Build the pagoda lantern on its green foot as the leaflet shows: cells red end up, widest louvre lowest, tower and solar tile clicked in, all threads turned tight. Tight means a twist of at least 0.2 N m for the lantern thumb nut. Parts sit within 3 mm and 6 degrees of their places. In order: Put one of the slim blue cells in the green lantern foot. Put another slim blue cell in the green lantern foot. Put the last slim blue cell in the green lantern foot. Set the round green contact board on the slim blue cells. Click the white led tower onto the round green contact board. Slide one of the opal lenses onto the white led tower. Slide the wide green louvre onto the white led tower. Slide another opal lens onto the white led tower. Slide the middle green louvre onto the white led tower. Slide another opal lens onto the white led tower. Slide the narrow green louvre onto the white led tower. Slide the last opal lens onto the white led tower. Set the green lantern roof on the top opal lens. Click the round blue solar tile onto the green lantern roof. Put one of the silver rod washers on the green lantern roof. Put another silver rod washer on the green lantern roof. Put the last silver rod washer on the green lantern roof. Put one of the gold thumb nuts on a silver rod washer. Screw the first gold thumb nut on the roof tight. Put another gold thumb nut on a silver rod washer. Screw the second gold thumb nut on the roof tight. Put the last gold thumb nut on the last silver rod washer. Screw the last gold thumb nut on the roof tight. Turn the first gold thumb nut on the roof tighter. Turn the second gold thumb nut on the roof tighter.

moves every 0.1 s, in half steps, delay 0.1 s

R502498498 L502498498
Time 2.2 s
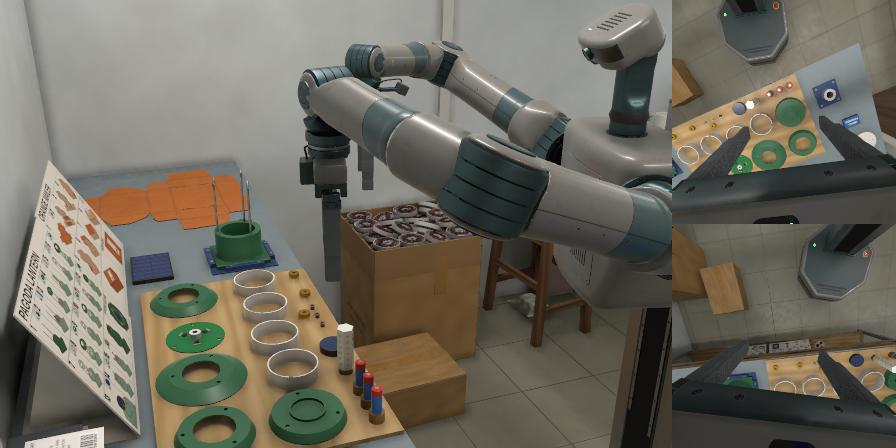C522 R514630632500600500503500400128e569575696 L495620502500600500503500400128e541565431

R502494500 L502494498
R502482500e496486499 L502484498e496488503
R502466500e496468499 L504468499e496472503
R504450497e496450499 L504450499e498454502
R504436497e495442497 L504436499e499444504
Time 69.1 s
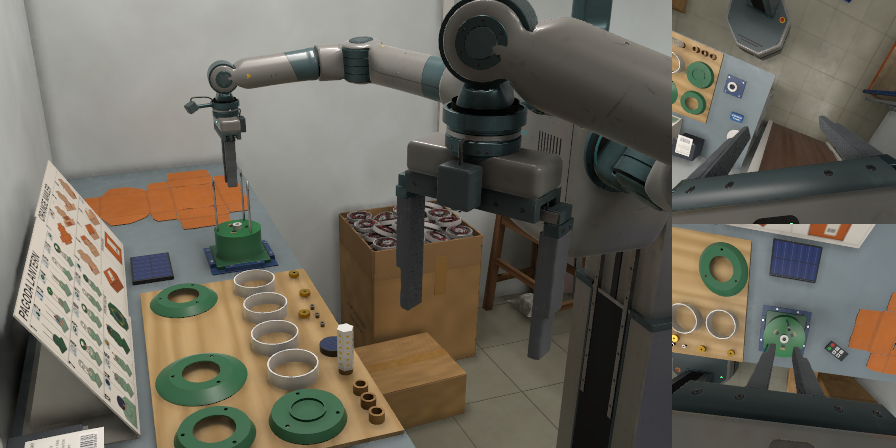C522 R431640667500600500470500595031e516568679 L528588394500600500574500433128e605552373

R551466404
R562490386
R569508375
R570516371
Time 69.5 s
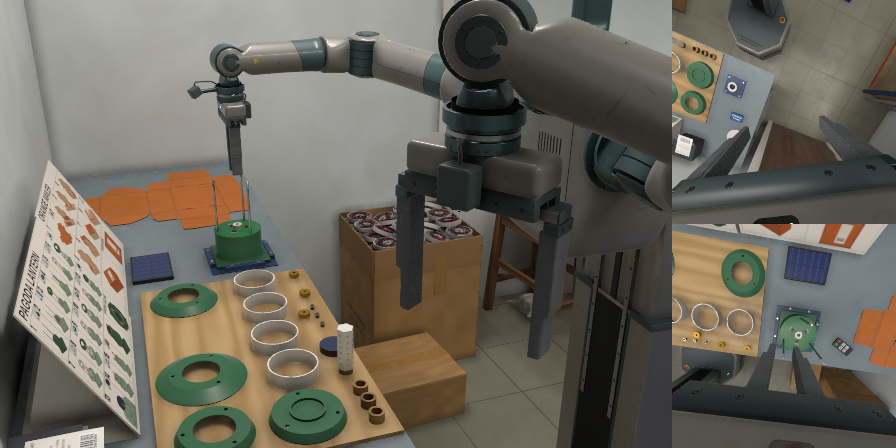C522 R439632652500600500470500595031e520566681 L528588394500600500574500433128e605552373

R570524369e493500495
R570528369498502498513e486498490
R570532369e479498485
R570534369e472500480
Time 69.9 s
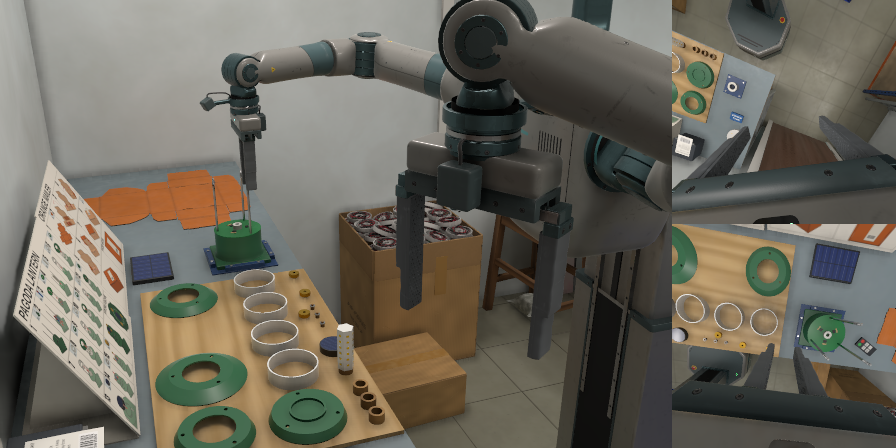C522 R449635632500600501471499596044e519566680 L528588394500600500574500433128e605552373

R572536369e463500472
R572536369e456498465
R570536369
R570536369
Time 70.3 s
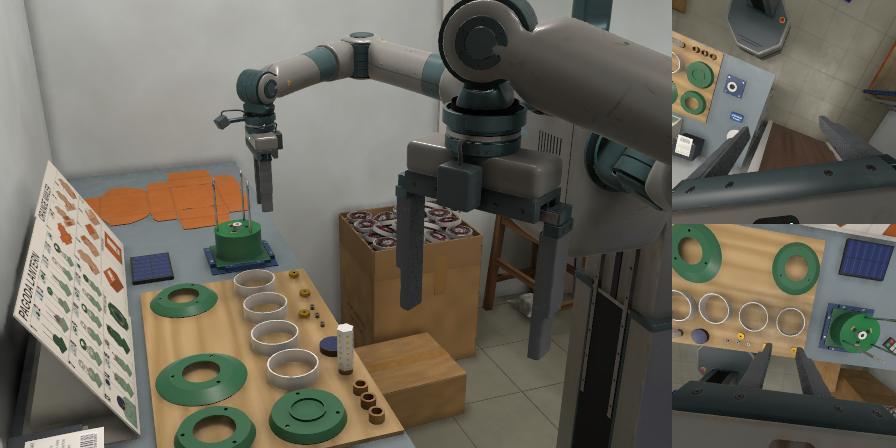C522 R460641611500600501471499596044e513566676 L528588394500600500574500433128e605552373

R570534371
R570534369
R570534371e426502419
R568534371e425500413
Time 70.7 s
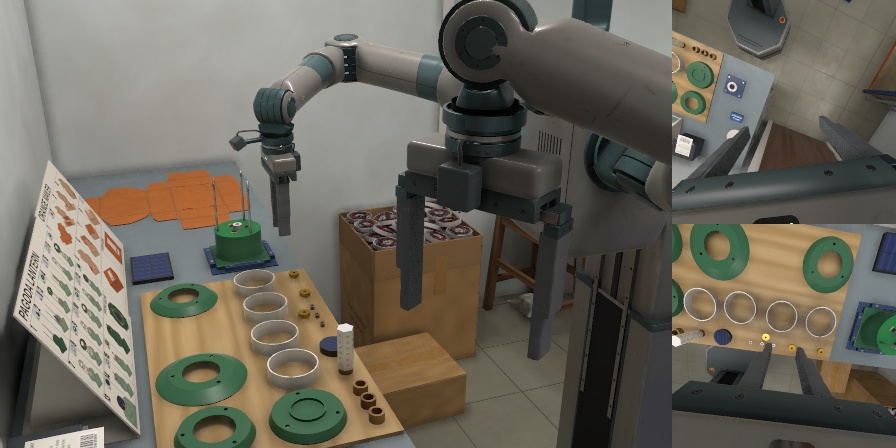C522 R470647590500600500471500596044e502566666 L528588394500600500574500433128e605552373

R570534373e423502399
R568532373e423506389
R570532373
R570534373
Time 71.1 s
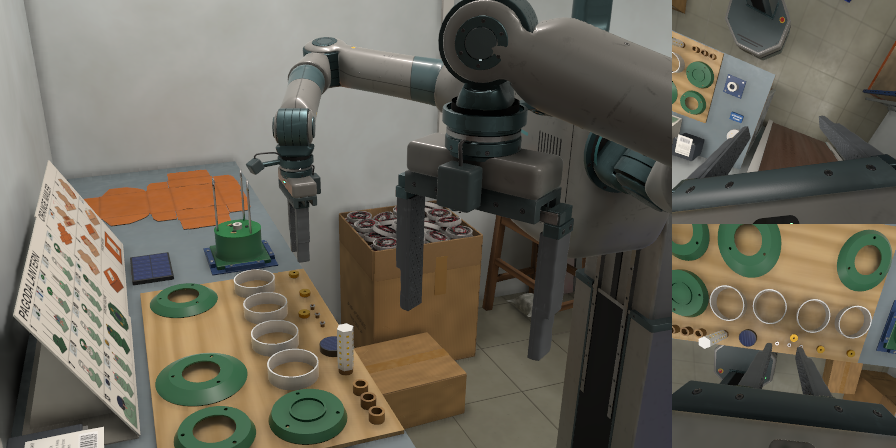C522 R479651572500600500471500596044e493566654 L528588394500600500574500433128e605552373

R568534371
R568532373e440524356
R566532374e447524353
R566530382
